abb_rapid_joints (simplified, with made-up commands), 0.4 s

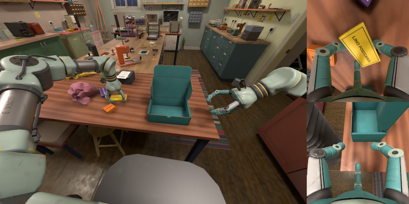R joints 102 63 -102 98 -63 77 -149, 476 -220 122, -2 74 -67, 87 -31 -38, 71, tips 0 -43 146, 38 22 146, -38 22 147. L joints 106 39 -121 73 -98 88 14, 589 324 15, 0 0 -100, 98 21 0, 66, tips 0 48 147, 32 -21 146, -31 -21 146. Torso joints 289. Base. Camera 108 11 470, 72 11 -68, 14 -99 0
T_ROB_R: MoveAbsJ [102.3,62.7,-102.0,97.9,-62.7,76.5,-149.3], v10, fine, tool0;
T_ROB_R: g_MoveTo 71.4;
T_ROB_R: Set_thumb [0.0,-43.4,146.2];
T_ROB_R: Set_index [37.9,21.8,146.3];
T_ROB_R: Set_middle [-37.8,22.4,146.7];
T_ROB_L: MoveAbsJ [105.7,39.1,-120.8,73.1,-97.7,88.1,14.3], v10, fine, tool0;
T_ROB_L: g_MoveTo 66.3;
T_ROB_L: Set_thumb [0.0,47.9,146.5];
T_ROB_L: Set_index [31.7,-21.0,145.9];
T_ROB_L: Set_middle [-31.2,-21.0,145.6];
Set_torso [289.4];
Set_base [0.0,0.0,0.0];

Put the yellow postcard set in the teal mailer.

T_ROB_R: g_MoveTo 71.7;
T_ROB_R: Set_thumb [0.0,-43.6,146.2];
T_ROB_R: Set_index [38.1,22.1,146.4];
T_ROB_R: Set_middle [-38.1,22.5,146.8];
T_ROB_L: MoveAbsJ [108.4,39.0,-121.0,73.0,-97.3,90.9,12.8], v50, fine, tool0;
T_ROB_L: g_MoveTo 51.2;
T_ROB_L: Set_thumb [0.0,33.9,144.6];
T_ROB_L: Set_index [28.6,-10.9,143.9];
T_ROB_L: Set_middle [-28.2,-10.9,143.6];
